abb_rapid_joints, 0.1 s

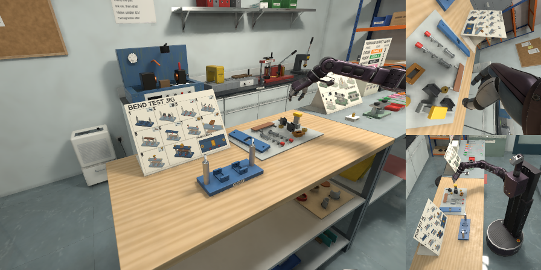R joints 47 81 -32 93 82 -62 -34, 502 -452 184, 23 -33 -91, 82 57 0, 22, tips 13 15 104, 13 62 105, 5 37 62, -9 33 56, -18 33 50. Torso joints 655. Base. Camera 427 623 472, 46 -78 -43, -87 -48 -6
MoveAbsJ [46.7,80.7,-32.4,93.3,82.4,-62.0,-33.8], vmax, fine, tool0;
g_MoveTo 21.6;
Set_thumb [12.9,15.1,104.4];
Set_index [13.2,62.0,105.1];
Set_middle [5.3,36.7,62.0];
Set_ring [-8.6,33.3,55.7];
Set_little [-18.1,32.7,49.9];
Set_torso [655.0];
Set_base [0.0,0.0,0.0];

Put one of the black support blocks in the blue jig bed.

MoveAbsJ [43.1,81.4,-33.5,93.9,82.3,-57.3,-33.5], vmax, fine, tool0;
g_MoveTo 21.8;
Set_thumb [12.9,14.1,104.4];
Set_index [13.1,62.0,105.3];
Set_middle [5.3,36.7,63.0];
Set_ring [-8.6,34.3,56.0];
Set_little [-17.2,32.5,50.3];
